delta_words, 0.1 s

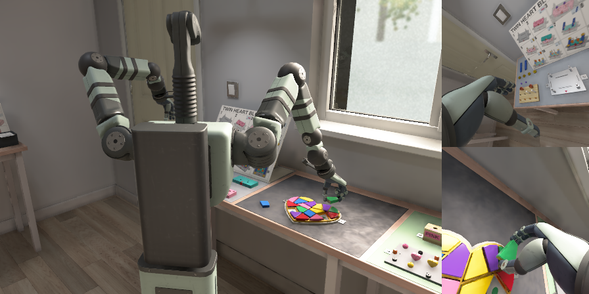R 410 600 1201, -7 100 -1, 97 7 23, 42, tips 13 10 104, 20 64 105, 5 64 105, -8 35 49. L -233 354 1494, 0 100 0, -16 0 -99, 81, tips 13 10 103, 18 -89 104, 3 -89 105, -11 -90 102. Base. Camera 661, -1 31 95, 100 2 0

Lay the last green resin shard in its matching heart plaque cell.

R left 9 up 1 near 15 cw 22 tipleft 1 close 15t501508500i500496500m500496499r500500501 L right 0 tipaway 0 B500500500
